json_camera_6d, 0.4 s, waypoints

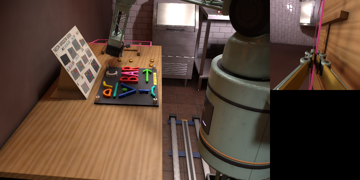R -105 -326 1877, 6 -25 97, -4 97 25, 3. Base. Camera 694, 2 -88 -48
{"arm": {"position": [-0.105, -0.326, 1.877], "rotation": [0.998, 0.050, -0.045, -0.037, 0.967, 0.253], "gripper": 0.003}, "base": [0.000, 0.000, 0.000]}

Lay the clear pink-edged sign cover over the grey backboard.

{"arm": {"position": [-0.099, -0.397, 1.826], "rotation": [0.998, 0.046, -0.040, -0.018, 0.849, 0.528], "gripper": 0.000}, "base": [0.000, 0.000, 0.000]}
